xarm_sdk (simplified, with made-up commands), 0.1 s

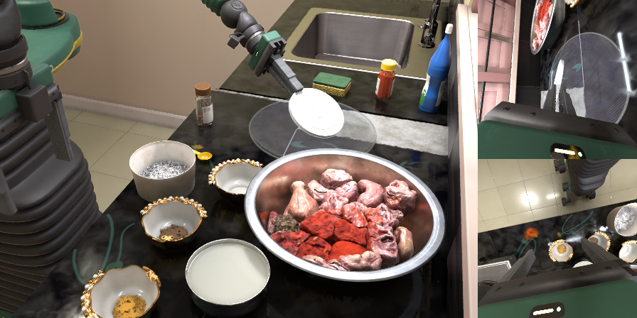R 482 -360 253, 0 0 -100, 0 100 0, 110. L 704 273 104, 75 -44 -49, -43 25 -87, 9. Base. Camera 903 -746 640, -26 77 -59, 95 32 -1
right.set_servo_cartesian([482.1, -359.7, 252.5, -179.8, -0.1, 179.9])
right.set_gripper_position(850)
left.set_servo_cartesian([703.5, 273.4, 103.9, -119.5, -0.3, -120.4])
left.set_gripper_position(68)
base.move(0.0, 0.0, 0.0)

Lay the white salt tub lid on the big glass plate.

right.set_servo_cartesian([481.7, -359.9, 252.6, -179.8, -0.1, 179.9])
left.set_servo_cartesian([701.3, 278.0, 68.3, -121.3, -0.1, -119.9])
left.set_gripper_position(49)
base.move(0.1, -0.1, 0.0)
